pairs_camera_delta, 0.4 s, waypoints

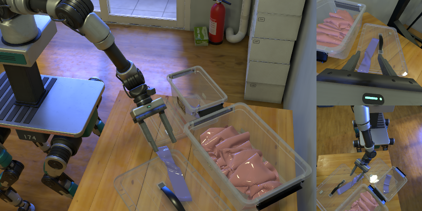R 24 146 1468, 43 90 -6, -85 38 -37, 69. Camera 1215, -3 -73 -68

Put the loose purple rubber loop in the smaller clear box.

position x=+9 y=+24 z=+1 rotation rx=+0.0 ry=-0.2 rz=-0.2
